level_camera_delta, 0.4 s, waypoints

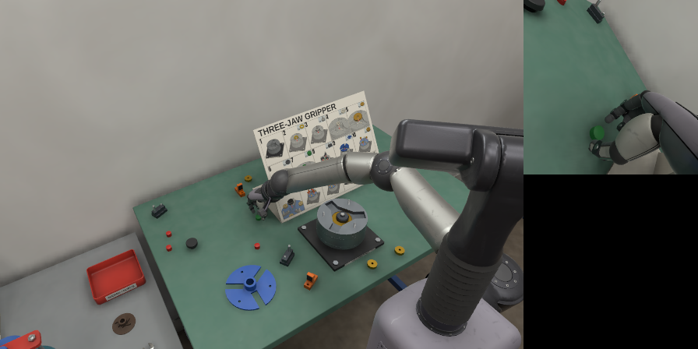R -57 846 821, 0 100 0, -71 0 70, 18, tips 13 18 104, 13 61 105, 5 37 63, -8 34 56. Base. Camera 1721, -3 64 77, 100 5 0

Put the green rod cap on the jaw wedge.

R500513500500500499501t500501500i500500500m500500500r500500500 B500500500
